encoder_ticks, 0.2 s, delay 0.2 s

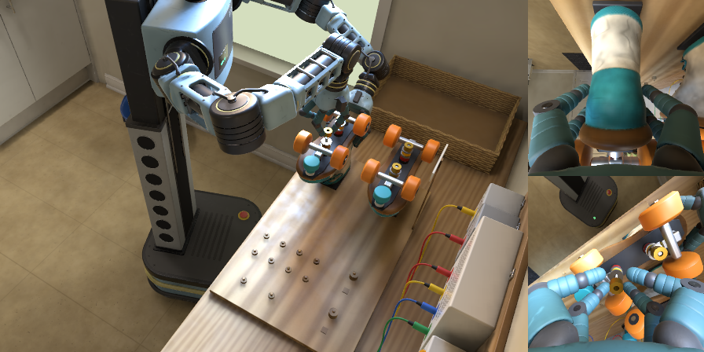R joints 114 50 -102 114 -70 87 -154, 412 -157 284, -5 7 -100, 80 60 0, 22, tips 19 -19 109, 19 19 109, -19 17 134, -19 -17 133. L joints 67 26 -82 76 -56 62 12, 466 -51 155, -28 -77 -57, 94 -34 0, 66, tips 19 41 131, 19 -41 131, -19 -42 131, -19 42 131. Torso joints 718. Base. Camera 419 -1084 1118, -11 65 -75, 98 19 2
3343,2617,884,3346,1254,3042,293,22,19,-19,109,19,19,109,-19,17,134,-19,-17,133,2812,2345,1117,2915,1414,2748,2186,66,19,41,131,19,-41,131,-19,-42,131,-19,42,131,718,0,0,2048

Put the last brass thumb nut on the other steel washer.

3335,2620,881,3351,1247,3033,293,22,19,-19,109,19,19,109,-19,12,132,-19,-11,132,2812,2345,1117,2915,1414,2748,2185,52,19,13,125,20,2,118,-18,1,118,-17,0,119,718,0,0,2048
